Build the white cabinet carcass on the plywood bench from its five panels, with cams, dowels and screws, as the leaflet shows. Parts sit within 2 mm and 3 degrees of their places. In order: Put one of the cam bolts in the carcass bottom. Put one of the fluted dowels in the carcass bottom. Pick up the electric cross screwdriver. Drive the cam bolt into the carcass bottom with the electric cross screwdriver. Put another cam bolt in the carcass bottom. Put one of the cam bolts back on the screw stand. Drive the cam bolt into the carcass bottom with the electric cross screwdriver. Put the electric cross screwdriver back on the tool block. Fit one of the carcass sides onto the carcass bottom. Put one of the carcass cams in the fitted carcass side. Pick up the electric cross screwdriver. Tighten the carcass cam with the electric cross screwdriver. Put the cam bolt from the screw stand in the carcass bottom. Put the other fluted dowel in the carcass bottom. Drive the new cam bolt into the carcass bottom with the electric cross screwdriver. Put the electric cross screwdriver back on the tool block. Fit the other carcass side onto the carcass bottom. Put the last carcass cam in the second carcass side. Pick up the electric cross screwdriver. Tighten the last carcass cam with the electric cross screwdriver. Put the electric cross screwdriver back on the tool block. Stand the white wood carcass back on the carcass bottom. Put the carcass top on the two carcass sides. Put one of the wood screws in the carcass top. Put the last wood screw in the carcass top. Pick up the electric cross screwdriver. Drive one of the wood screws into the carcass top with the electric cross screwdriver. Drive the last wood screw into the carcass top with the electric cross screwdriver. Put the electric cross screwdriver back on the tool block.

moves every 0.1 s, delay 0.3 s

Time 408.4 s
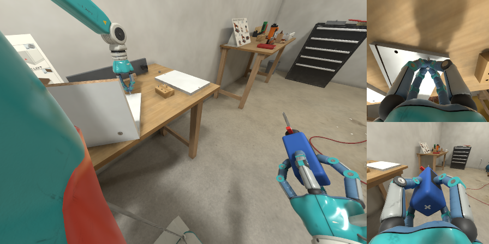C541 R564558282529496596568571482035t500477622i524500622m500525622r476500622e589535176 L435570383502599486543511590001t500507622i507500623m500492623r492500623e411470339 E545542

Ri453505455m499450450r548504450 L499499499500523501500i489502494m499510495r513502493
Ri453505455m499450450r548504450 L499499498500510500500i489502494m499510495r513502493
Ri453505455m499450450r548504450 Li489502493m499510494r513502492
Ri453505455m499450450r548504450 Li489502493m499510494r513502492
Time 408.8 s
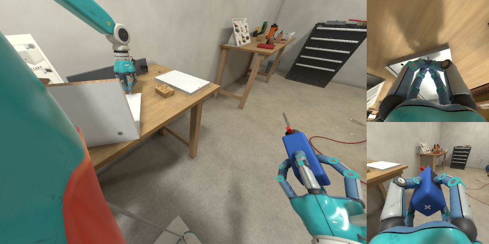C541 R564558282529496596568571482035t500477622i524500622m500525622r476500622e589535176 L436570383495599486581512557001t500507621i507500623m500492624r492500623e412471340 E545542

Ri453505455m499450450r548504450 Lt500494497i489502494m499510494r513502493
Ri453505455m499450450r548504450 Li489502494m499510494r513502493
Ri453505455m499450450r548504450 L499498499i489502494m499510494r513502493
Ri453505455m499450450r548504450 L499497499i488502494m499510495r513502493
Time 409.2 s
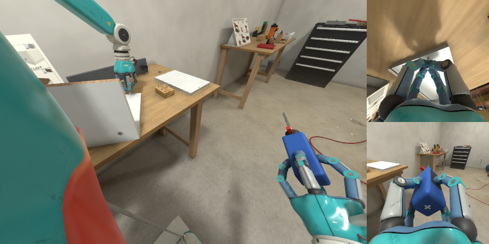C541 R564558282529496596568571482035t500477622i524500622m500525622r476500622e589535176 L435570383495599486584512554001t500507621i507500623m500492623r492500623e412471340 E545542

Ri453505455m499450450r548504450 Li488502493m499510494r513502492
Ri453505455m499450450r548505450 L500497500i488502493m499510494r513502492
Ri453505455m499450450r548505450 Li488502493m499511494r513502492
Ri453505455m499450450r548505450 Li488502493m499511494r513502492
Ri453505455m499450450r548505450 L500497499t500496498i492501496m499507497r508501496
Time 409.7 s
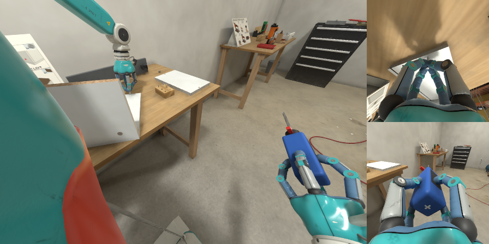C541 R564558282529496596568571482035t500477622i524500622m500525622r476500622e589535176 L435570383495599486583512554002t500507622i507500623m500492623r492500623e412471339 E545542

Ri453505455m499450450r548505450 Lt500499499i498500499m500502499r502500499
Ri453505455m499450450r548505450 Lt500501500i501500500m500499500r499500500
Ri453505455m499450450r548505450 Lt500502500i502500500m500498500r498500500
Ri453505455m499450450r548505450 Lt500503500i503500500m500496500r497500500
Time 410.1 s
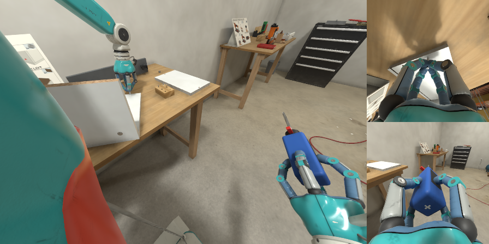C541 R564558282529496596568571482035t500477622i524500622m500525622r476500622e589535176 L435570383495599486583512554002t500508622i508500624m500492624r492500623e412471339 E545542

Ri453505455m499450450r548505450 Lt500506500i507500500m500494500r494500500
Ri453505455m499450450r548505450 Lt500509500i509500499m500491499r491500499
Ri453505455m499450450r548505450 Lt500507501r492500500
Ri453505455m499450450r548505450 Lm500495500
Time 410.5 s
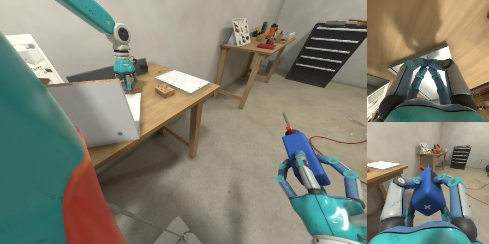C541 R564558282529496596568571482035t500477622i524500622m500525622r476500622e589535176 L435569383495599486583512554008t500510622i511500624m500489624r490500623e412471339 E545542

Ri453505455m499450450r548505450
Ri453505455m499450450r548505450 Lr499500500
Ri453505455m499450450r548505450
Ri453505455m499450450r548505450
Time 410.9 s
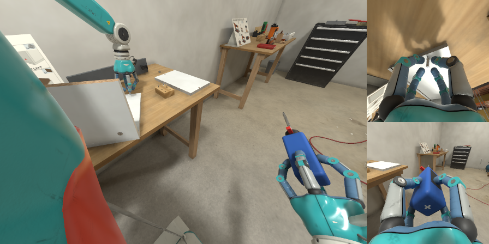C541 R564558282529496596568571482035t500477622i524500622m500525622r476500622e589535176 L435569383495599486583512554023t500518623i519500623m500482623r482500623e412471339 E545542

Ri453505455m499450450r548505449
Ri453505455m499450450r548505449
Ri453505455m499450450r548505450 L499496500t500499499i499500499m500502499r502500499
Ri453505455m499450450r548505450 L500487500t500493497i491500496m500510496r510500496
Ri453505455m499450450r548505450 L502477500t500499499i499500499m500502499r502500499
Ri453505455m499450450r548505450 L506468500500502499500t500492497i489500496m500512495r511500495
Ri453505455m499450450r548505450 L514465503501504499500t500487493i481500489m500519488r519500489
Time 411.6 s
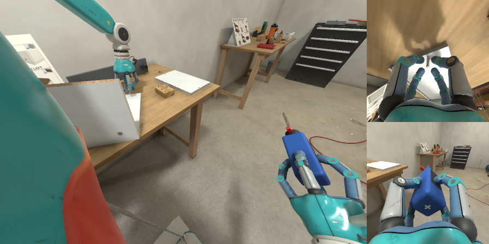C541 R564558282529496596568571482035t500477622i524500622m500525622r476500622e589535176 L435569383495599486583512554023t500518623i519500623m500482623r482500623e412471339 E545542

Ri453505455m499450450r548505450 L529473507502509498500t500484491i477500486m500522485r522500486e508490503
Ri453505455m499450450r548505450 L542484510503513497500t500507504i508500505m500490505r491500505e518498508
Ri453505455m499450450r548505450 L550490512504515497500e524502510
Ri453505455m499450450r548505450 L552492513504516497500m500490505
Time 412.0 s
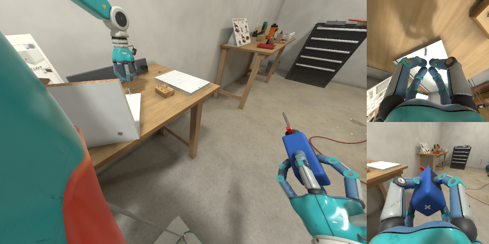C541 R564558282529496596568571482035t500477622i524500622m500525622r476500622e589535176 L439557384495599487585511551003t500510619i508500618m500493618r493500618e409464338 E545542

Ri453505455m499450450r548505450 L552492512504516497500
Ri453505455m499450450r548505450 L549495512504516497500
Ri453505455m499450450r548505450 L543502510504514498500
Ri453505455m499450450r548505450 L533509508504510498500i501500500
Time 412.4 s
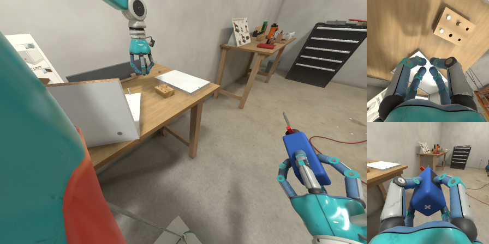C541 R564558282529496596568571482035t500477622i524500622m500525622r476500622e589535176 L459552389497600493595505532017t500516623i514500623m500485622r486500622e419464342 E545542

Ri453505455m499450450r548505450 L518513504502506499500
Ri453505455m499450450r548505450 L506513501
Ri453506455m499450450r548505450 L501508500
Ri453506455m499450450r548505450
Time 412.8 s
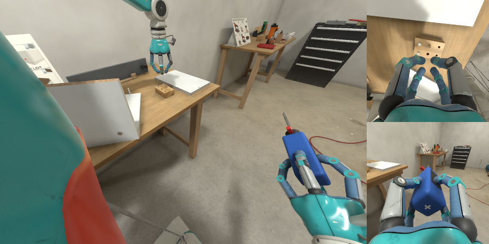C541 R564558282529496596568571482035t500477622i524500622m500525622r476500622e589535176 L478553394500600499599500513019t500517623i516500623m500484623r484500623e431469346 E545542

Ri453506455m499450450r548505450
Ri453506455m499450450r548505450
Ri453506455m499450450r548505450 L499499500
Ri453506455m499450450r548505450 L499503500501501500500
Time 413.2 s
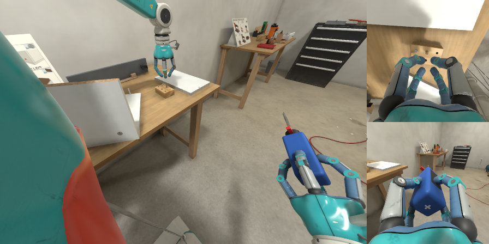C541 R564558282529496596568571482035t500477622i524500622m500525622r476500622e589535176 L480557394500600500599500511019t500517623i517500623m500484623r484500623e434472346 E545542

Ri453506455m499450450r548505450 L499509501501502500500
Ri453506455m499450450r548505450 L499513501500502500500
Ri453506455m499450450r548505450 L499514501
Ri453506455m499450450r548505450 L499511500
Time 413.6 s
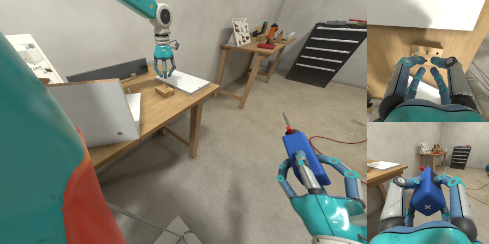C541 R564558282529496596568571482035t500477622i524500622m500525622r476500622e589535176 L479557395500600500599500510019t500517623i517500623m500484623r484500623e434473346 E545542

Ri453506455m499450450r548505450 L499506499
Ri453506455m499450450r548505450
Ri453506455m499450450r548505450 L500499500
Ri453506455m499450450r548505450
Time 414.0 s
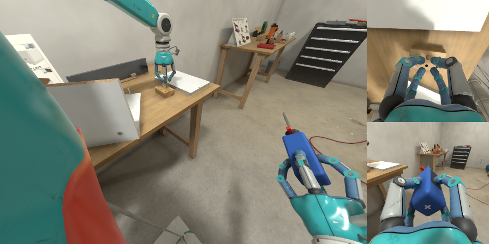C541 R564558282529496596568571482035t500477622i524500622m500525622r476500622e589535176 L479564395500600500600500508019t500517623i517500623m500484623r484500623e436477346 E545542

Ri453506455m499450450r548505450
Ri453506455m499450450r548505450 L499499499
Ri453506455m499450450r548505450 L499502499
Ri453506455m499450450r548505450 L499506499
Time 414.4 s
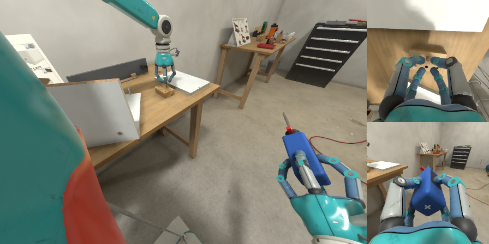C541 R564558282529496596568571482035t500477622i524500622m500525622r476500622e589535176 L479564395500600500600500508019t500517623i517500623m500484623r484500623e437477346 E545542

Ri453506455m499450450r548505450 L500510499
Ri453506455m499450450r548505450 L500512500
Ri453506455m499450450r548505450 L500511500
Ri453506455m499450450r548505449 L499507499
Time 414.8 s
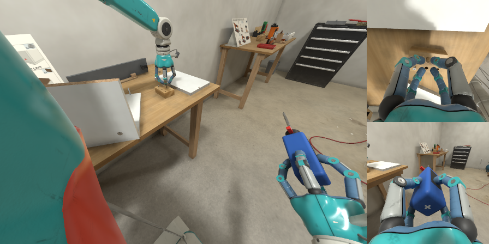C541 R564558282529496596568571482035t500477622i524500622m500525622r476500622e589535176 L479566395500600500600500509019t500517623i517500623m500484623r484500623e437478346 E545542

Ri453506455m499450450r548505449 L499504499
Ri453506455m499450450r548505450 L499503500
Ri453506455m499450450r548505450 L499503500500501500500r499500500
Ri453506455m499450450r548505450
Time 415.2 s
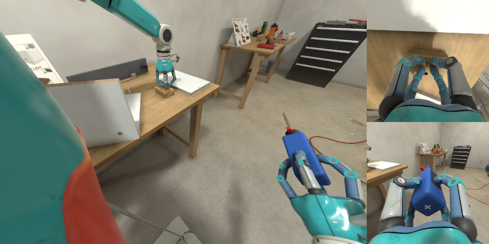C541 R564558282529496596568571482035t500477622i524500622m500525622r476500622e589535176 L479571395500600500600500509019t500516623i517500623m500484623r484500623e439482346 E545542

Ri453506455m499450450r548505449
Ri453506455m499450450r548505449 L499503499r499500501
Ri453506455m499450450r548505450 Lt500501501
Ri453506455m499450450r548505450
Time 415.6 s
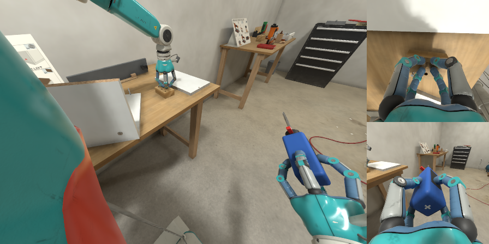C541 R564558282529496596568571482035t500477622i524500622m500525622r476500622e589535176 L480571395500600500600500508019t500516623i516500623m500484623r484500623e439482346 E545542

Ri453506455m499450450r548505450 L499501499t500502501r498500501
Ri453506455m499450450r548505449 L499499499
Ri453506455m499450450r548505449
Ri453506455m499450450r548505450
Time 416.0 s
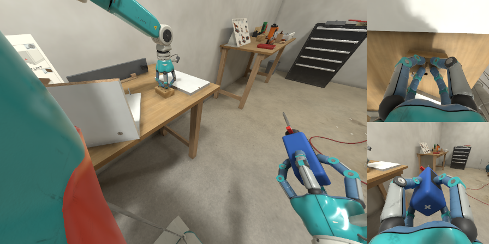C541 R564558282529496596568571482035t500477622i524500622m500525622r476500622e589535176 L480571395501600500600499508019t500516623i516500623m500483623r484500623e439482346 E545542

Ri453506455m499450450r548505450 Lr498500501
Ri453506455m499450450r548505450
Ri453506455m499450450r548505449 Lt500499500i499500500m500501500r500500501
Ri453506455m499450450r548505449 Lt500495500i495500500m500505500r504500500
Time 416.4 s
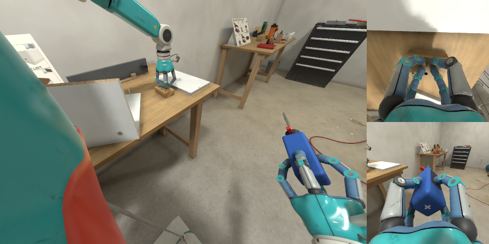C541 R564558282529496596568571482035t500477622i524500622m500525622r476500622e589535176 L480571395500600500600500508020t500517623i516500623m500483623r483500623e439482346 E545542

Ri453506455m499450450r548505450 Lr505500500
Ri453506455m499450450r548505450 Lt500495500i495500500m500505500r505500500
Ri453506455m499450450r548505450 Lt500495500i495500500m500505500r505500500
Ri453506455m499450450r548505449 Lt500495500i495500500m500505500r505500500
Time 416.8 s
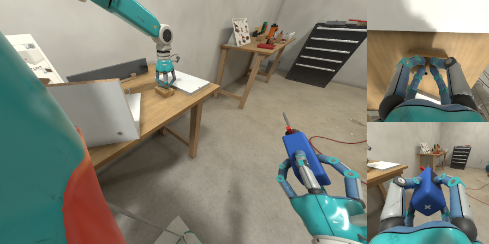C541 R564558282529496596568571482035t500477622i524500622m500525622r476500622e589535176 L480571395500600500600500508015t500514623i514500623m500485623r485500623e439482346 E545542

Ri453506455m499450450r548505449 Lt500495500i495500500m500505500r505500500
Ri453506455m499450450r548505450 Lt500499500m500501500r500500499
Ri453506455m499450450r548505450 Lt500496497i494500496m500506496r506500496
Ri453506455m499450450r548505450 Lt500493495i490500493m500511493r511500494
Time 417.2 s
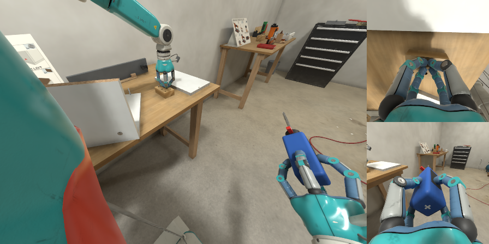C541 R564558282529496596568571482035t500477622i524500622m500525622r476500622e589535176 L480571395500600500600500508005t500509624i510500624m500490624r489500624e439482346 E545542

Ri453506455m499450450r548505449 L499500500t500491495i488500493m500513493r512500494
Ri453506455m499450450r548505449 Lt500492496i489500494
Ri453506455m499450450r548505450
Ri453506455m499450450r548505450
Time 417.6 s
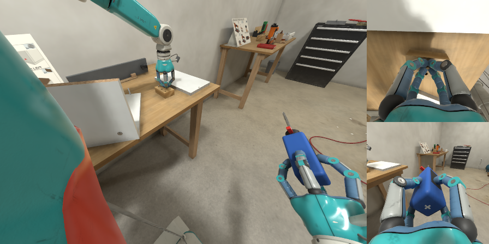C541 R564558282529496596568571482035t500477622i524500622m500525622r476500622e589535176 L480571395500600500600500508003t500508623i508500623m500491623r491500623e439482346 E545542

Ri453506455m499450450r548505450
Ri453506455m499450450r548505449
Ri453506455m499450450r548505449
Ri453506455m499450450r548505450 L499495500
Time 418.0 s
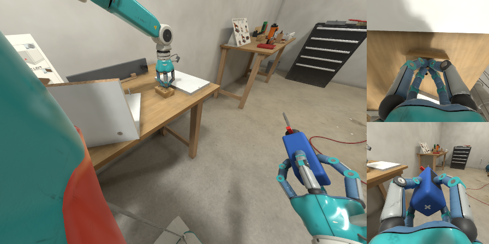C541 R564558282529496596568571482035t500477622i524500622m500525622r476500622e589535176 L480571395500600500600500508003t500508623i508500623m500491623r491500623e439482346 E545542

Ri453506455m499450450r548505450 L499488499
Ri453506455m499450451r548505450 L500476499
Ri453506455m499450451r548505450 L500463499
Ri453506455m499450450r548505450 L495458498500502500500
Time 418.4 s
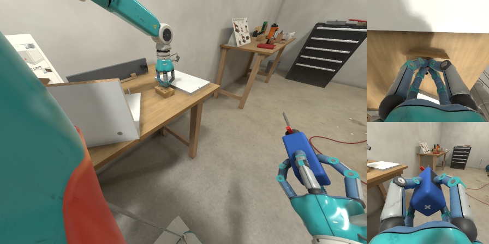C541 R564558282529496596568571482035t500477622i524500622m500525622r476500622e589535176 L479570395500600500600500508003t500508623i508500623m500491623r491500623e439481346 E545542

Ri453506455m499450450r548505450 L487463496500505500500
Ri453506455m499450450r548505450 L476473493500511500500
Ri453506455m499450451r548505450 L464485490499517500500
Ri453506455m499450451r548505450 L456495488499521500500
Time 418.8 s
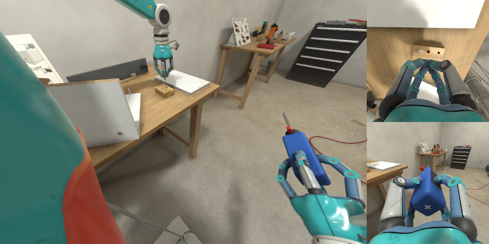C541 R564558282529496596568571482035t500477622i524500622m500525622r476500622e589535176 L478555395500600501600500505003t500508623i508500623m500491623r491500623e433473346 E545542

Ri453506455m499450450r548505450 L452500487499523500500
Ri453506455m499450450r548505450 L451501486499523500500
Ri453506455m499450450r548505450 L451501486500523500500
Ri453506455m499450451r548505450 L451501486500523500500
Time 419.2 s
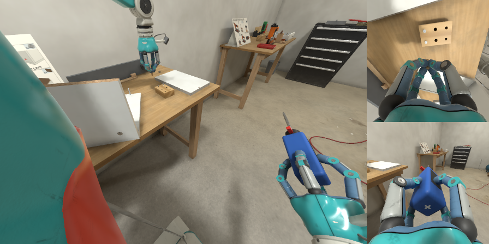C541 R564558282529496596568571482035t500477622i524500622m500525622r476500622e589535176 L462550390500600500598500479003t500508623i508500623m500491623r491500623e420465343 E545542

Ri453506455m499450451r548505450 L452502487499523500500
Ri453506455m499450450r548505450 L451503487499523500500
Ri453506455m499450450r548505450 L452505487499523500500
Ri453506455m499450450r548505450 L456509488500521500500
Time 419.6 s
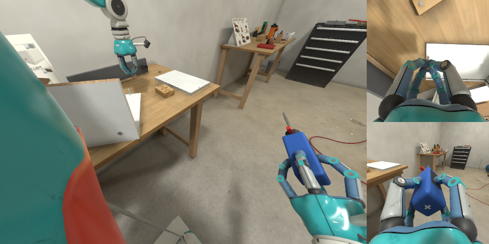C541 R564558282529496596568571482035t500477622i524500622m500525622r476500622e589535176 L441551384500600500585500447003t500508623i508500623m500491623r491500623e405460335 E545542

Ri453506455m499450451r548505450 L465516490500517500500
Ri453506455m499450451r548505450 L477521493500512501500
Ri453506455m499450450r548505450 L489520497500506501500m500512493r509500495
Ri453506455m499450450r548505450 L496514499500502500500
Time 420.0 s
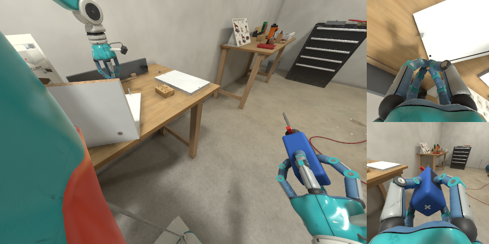C541 R564558282529496596568571482035t500477622i524500622m500525622r476500622e589535176 L422555379501600500563500423003t500508623i508500623m500491623r491500623e397456329 E545542

Ri453506455m499450450r548505450 L499506500
Ri453506455m499450451r548505450
Ri453506455m499450451r548505450
Ri453506455m499450450r548505450
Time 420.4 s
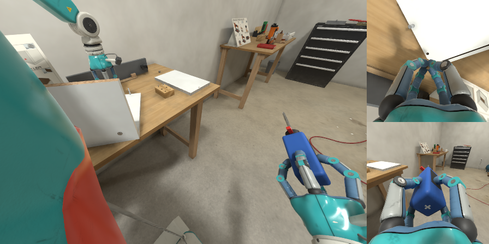C541 R564558282529496596568571482035t500477622i524500622m500525622r476500622e589535176 L417563378500600500557500418003t500508623i508500623m500491623r491500623e397458329 E545542

Ri453506455m499450450r548505450 L500501499
Ri453506455m499450450r548505450 L501505499
Ri453506455m499450451r548505450 L501508499e506504505
Ri453506455m499450451r548505450 L500508500
Ri453506455m499450450r548505450 L501505501
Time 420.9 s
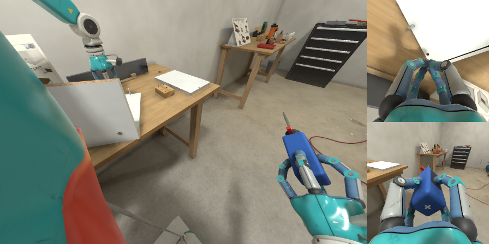C541 R564558282529496596568571482035t500477622i524500622m500525622r476500622e589535176 L418564378500600500557500418003t500508623i508500623m500491623r491500623e397459330 E545542

Ri453506455m499450450r548505450
Ri453506455m499450451r548505450
Ri453506455m499450451r548505450
Ri453506455m499450450r548505450
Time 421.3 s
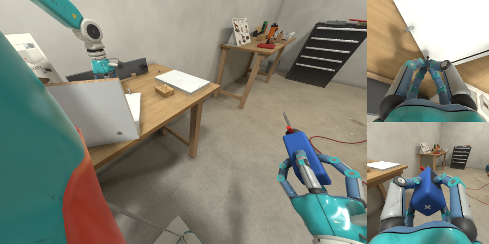C541 R564558282529496596568571482035t500477622i524500622m500525622r476500622e589535176 L418567378500600500557500418003t500508623i508500623m500491623r491500623e399461331 E545542

Ri453506455m499450450r548505450 L499500499
Ri453506455m499450451r548505450 L499503500
Ri453506455m499450451r548505450 L499504500
Ri453506455m499450451r548505450 L499504500
Ri453506455m499450450r548505450 L499504499
Ri453506455m499450450r548505450 L499504499
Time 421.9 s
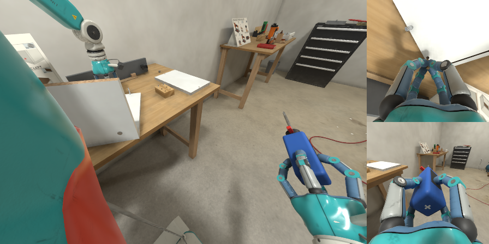C541 R564558282529496596568571482035t500477622i524500622m500525622r476500622e589535176 L418568378500600500557500418003t500508623i508500623m500491623r491500623e399461332 E545542

Ri453506455m499450451r548505450 L499504499
Ri453506455m499450451r548505450 L500504500
Ri453506455m499450451r548505450 L500504500
Ri453506455m499450450r548505450 L500504500
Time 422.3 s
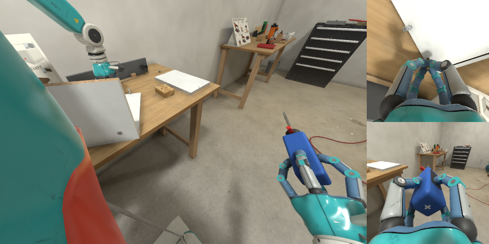C541 R564558282529496596568571482035t500477622i524500622m500525622r476500622e589535176 L418570378500600500557500418003t500508623i508500623m500491623r491500623e400463332 E545542

Ri453506455m499450450r548505450 L500503500
Ri453506455m499450451r548505450
Ri453506455m499450451r548505450
Ri453506455m499450451r548505450
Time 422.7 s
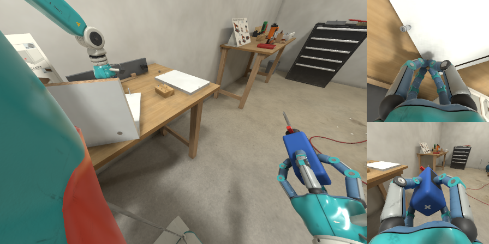C541 R564558282529496596568571482035t500477622i524500622m500525622r476500622e589535176 L417572378500600500557500418003t500508623i508500623m500491623r491500623e400464333 E545542

Ri453506455m499450450r548505450
Ri453506455m499450450r548505450 L500503499t500486491i482500488m500520487r517500490
Ri453506455m499450451r548505450 L500506499t500478484i472500477m500530475r528500479
Ri453506455m499450451r548505450 L500508500t500475479i467500470m500534468r532500472
Ri453506455m499450451r548505450 L500509500i468500471
Ri453506455m499450450r548505450 L500509500i469500473m500534469r532500473
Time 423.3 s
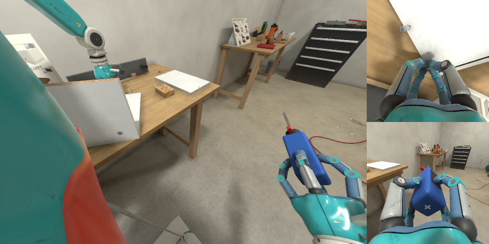C541 R564558282529496596568571482035t500477622i524500622m500525622r476500622e589535176 L417572378500600500557500418002t500507623i507500622m500492623r492500622e400464333 E545542

Ri453506455m499450450r548505450 Lt500476481
Ri453506455m499450451r548505450
Ri453506455m499450451r548505450
Ri453506455m499450451r548505450
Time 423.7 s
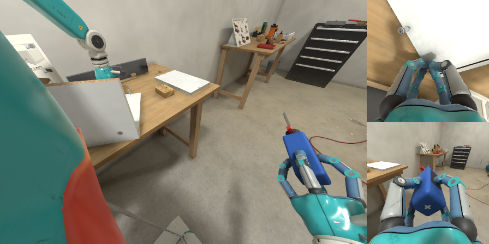C541 R564558282529496596568571482035t500477622i524500622m500525622r476500622e589535176 L418574379500600500557500418001t500506621i506500621m500492622r491500622e401466334 E545542

Ri453506455m499450450r548505450 L498504499t500477482i472500476r534500472
Ri453506455m499450450r548505450 L498500499
Ri453506455m499450451r548505450 L498498499
Ri453506455m499450451r548505450 Lm499534469r535500471
